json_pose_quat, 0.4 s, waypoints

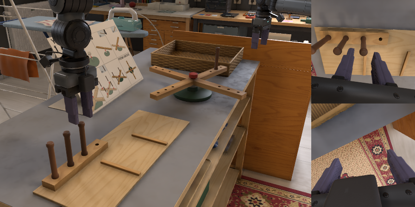R 299 -400 145, 0 0 -100, 0 -100 0, 94. L 326 615 145, 0 0 -100, 9 -100 0, 36. Base. Camera -276 1023 503, 59 -69 -42, -76 -65 0
{"right": {"position": [0.299, -0.400, 0.145], "rotation": [0.000, 1.000, 0.000, 0.000], "gripper": 0.094}, "left": {"position": [0.326, 0.615, 0.145], "rotation": [0.001, 0.999, 0.044, 0.000], "gripper": 0.036}, "base": [0.000, 0.000, 0.000]}

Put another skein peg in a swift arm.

{"right": {"position": [0.300, -0.400, 0.145]}, "left": {"position": [0.328, 0.613, 0.101]}}
